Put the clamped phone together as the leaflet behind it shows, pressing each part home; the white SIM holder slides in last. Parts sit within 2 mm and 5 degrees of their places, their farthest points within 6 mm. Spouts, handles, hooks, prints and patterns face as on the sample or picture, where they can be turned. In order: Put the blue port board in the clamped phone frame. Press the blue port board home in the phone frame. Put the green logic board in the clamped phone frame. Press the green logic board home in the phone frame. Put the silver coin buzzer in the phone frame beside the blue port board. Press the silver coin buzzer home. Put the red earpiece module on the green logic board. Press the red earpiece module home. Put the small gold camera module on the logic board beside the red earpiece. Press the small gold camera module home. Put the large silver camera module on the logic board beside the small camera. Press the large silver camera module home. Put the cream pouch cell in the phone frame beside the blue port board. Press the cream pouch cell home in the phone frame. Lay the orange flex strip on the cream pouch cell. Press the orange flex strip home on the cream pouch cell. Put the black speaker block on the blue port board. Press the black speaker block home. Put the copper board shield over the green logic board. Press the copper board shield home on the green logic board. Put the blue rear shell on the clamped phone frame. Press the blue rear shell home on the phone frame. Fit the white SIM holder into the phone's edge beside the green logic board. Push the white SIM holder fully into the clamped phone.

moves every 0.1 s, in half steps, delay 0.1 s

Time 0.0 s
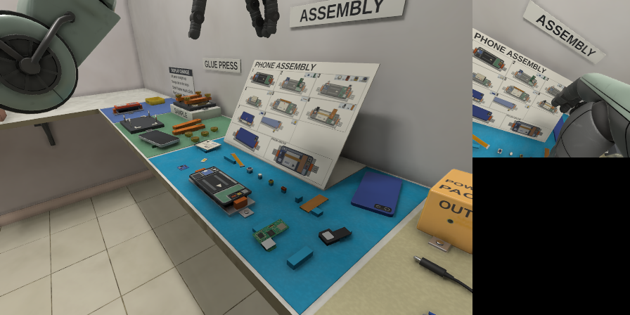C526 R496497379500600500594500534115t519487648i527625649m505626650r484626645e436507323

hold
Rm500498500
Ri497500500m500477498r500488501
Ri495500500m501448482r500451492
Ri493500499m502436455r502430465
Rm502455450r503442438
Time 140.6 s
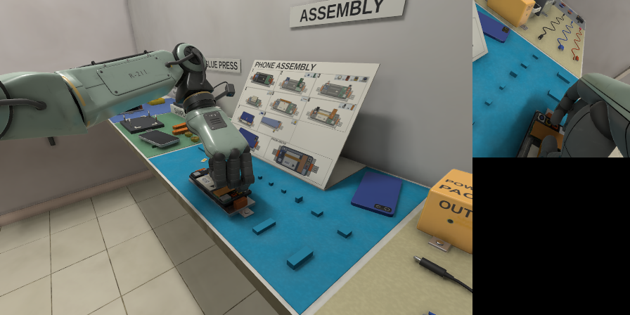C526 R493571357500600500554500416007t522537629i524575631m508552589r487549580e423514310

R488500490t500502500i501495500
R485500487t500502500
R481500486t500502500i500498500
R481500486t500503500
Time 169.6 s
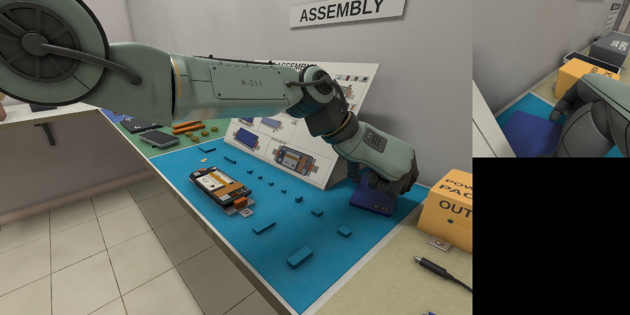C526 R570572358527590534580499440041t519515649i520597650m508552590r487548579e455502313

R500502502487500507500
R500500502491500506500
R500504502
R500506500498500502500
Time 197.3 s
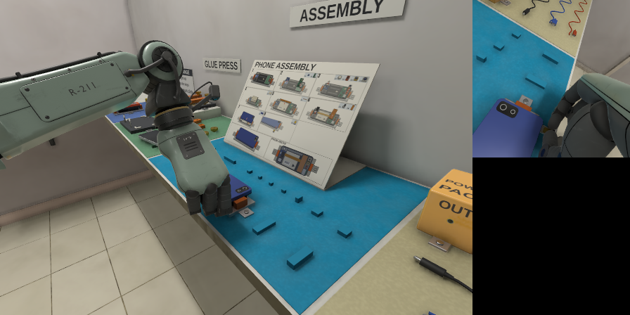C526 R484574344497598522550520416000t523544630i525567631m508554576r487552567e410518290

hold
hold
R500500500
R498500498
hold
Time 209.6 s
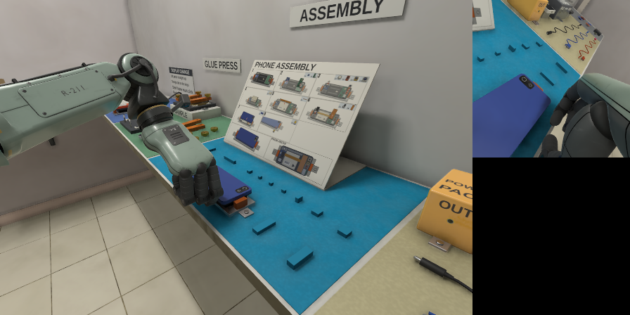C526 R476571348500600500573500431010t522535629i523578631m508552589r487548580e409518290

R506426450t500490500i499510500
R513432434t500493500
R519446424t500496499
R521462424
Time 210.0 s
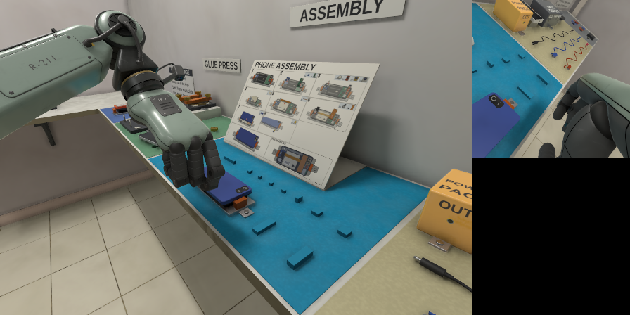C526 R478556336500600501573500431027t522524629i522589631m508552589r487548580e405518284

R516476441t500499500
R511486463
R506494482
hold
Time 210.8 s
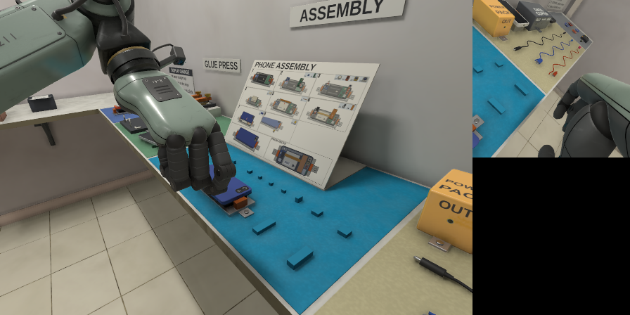C526 R481551325500600500573500431029t522523629i522589631m508552589r487548580e402518281

hold
hold
hold
hold
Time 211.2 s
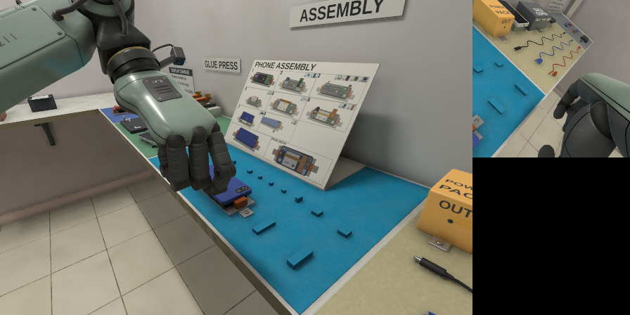C526 R481551325500600500573500431029t522523629i522589631m508552589r487548580e402518281

hold
hold
hold
hold
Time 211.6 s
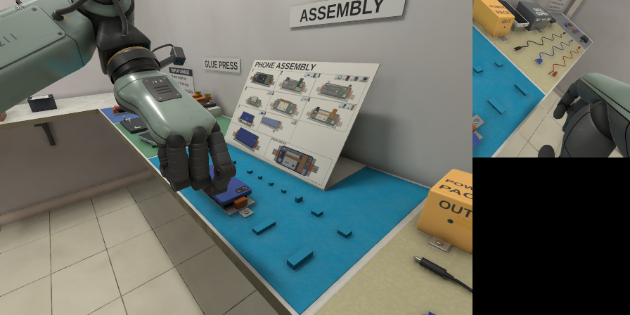C526 R481551325500600500573500431029t522523629i522589631m508552589r487548580e402518281

done
